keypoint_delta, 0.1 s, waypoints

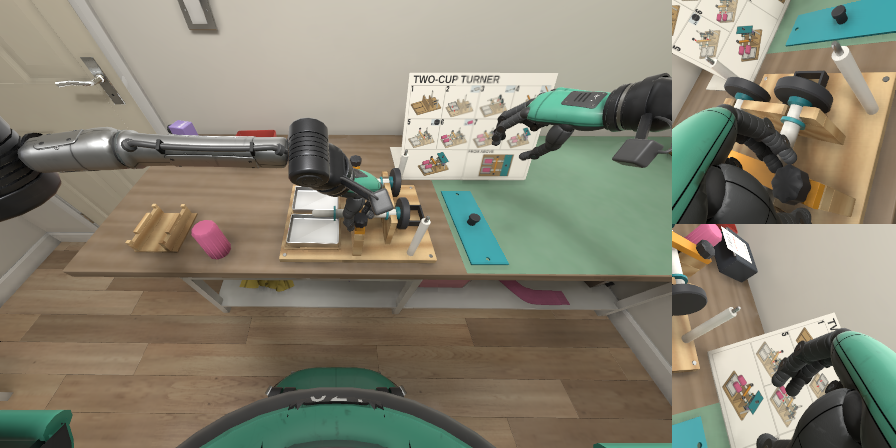R 353 252 399, 6 91 41, -69 -25 68, 41, tips 15 19 124, 24 75 126, 6 75 126, -10 40 66, -22 39 60. L 49 357 299, -1 100 -1, -70 -1 -72, 38, tips 15 -20 125, 24 -74 126, 7 -74 125, -10 -40 66, -21 -39 60. Base. Head 0 46. Camera 495, 0 78 62, 100 0 0

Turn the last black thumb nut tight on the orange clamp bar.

R501499500497500503503502497t500500500i501500500m500500500l500500500 L500500501538499479465500521t500501500i500500500m500500500r500500499l500500500 B500500500 E503497
